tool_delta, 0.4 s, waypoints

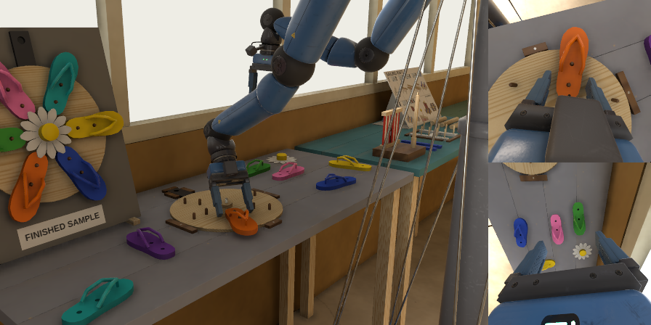R 70 193 1508, -8 100 -2, -84 -5 54, 94. L -26 432 1125, 20 76 -61, -95 0 -32, 69. Base. Camera 461, 0 27 96, 100 1 0

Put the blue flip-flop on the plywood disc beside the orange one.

R500500500 L520489469498494503499 B500500500
